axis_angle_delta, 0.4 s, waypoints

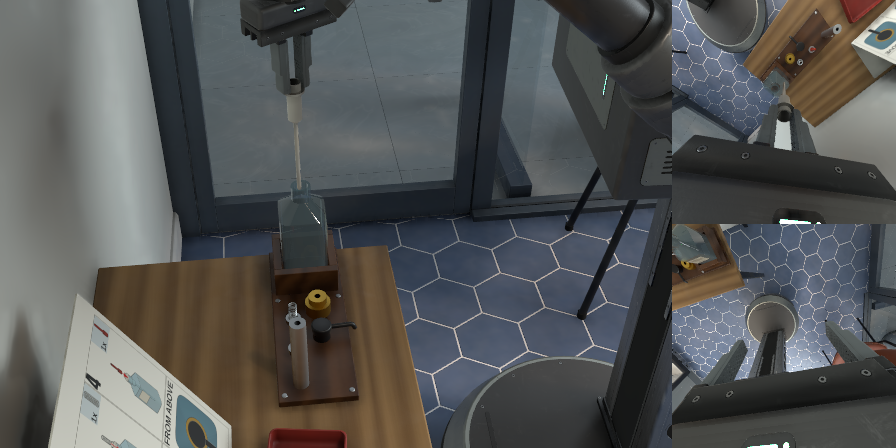R 328 -206 393, 0 0 -100, 0 -100 0, 110. L 537 61 378, 0 0 -100, 84 55 0, 19. Base. Camera 513 1070 964, -2 -77 -63, -100 4 -2

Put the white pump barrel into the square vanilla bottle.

right position: 0.0 0.1 0.0
left position: -0.1 -3.4 -0.8; rotation: 0.28 0.00 0.96 0.4; gripper: 1.2
base: 0.0 0.0 0.0
